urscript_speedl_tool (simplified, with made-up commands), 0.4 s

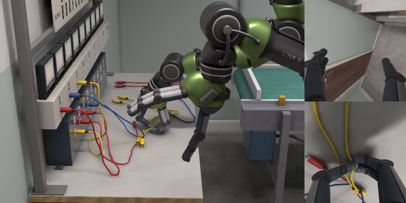R -5 646 1362, 0 100 -8, 89 -3 -45, 0, tips 0 -6 127, 12 2 129, -12 2 130. L 13 384 813, -71 70 -4, 70 71 4, 126, tips 0 75 145, 12 -74 147, -12 -74 147. Base. Camera 645, -1 37 93, 100 2 0

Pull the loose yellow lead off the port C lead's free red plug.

right: speedl(in_tool([0.024, 0.002, -0.063, 0.02, 0.09, 0.17]), a=5)
right: rq_move(255)
right: set_thumb([0.000, -0.002, 0.001])
right: set_index([0.000, 0.000, 0.000])
right: set_middle([0.000, 0.000, 0.000])
left: speedl(in_tool([0.000, 0.000, 0.000, 0.00, 0.00, 0.00]), a=5)
left: rq_move(0)
left: set_thumb([0.000, 0.000, 0.000])
left: set_index([0.000, 0.000, 0.000])
left: set_middle([0.000, 0.000, 0.000])
set_base([0.000, 0.000, 0.000])
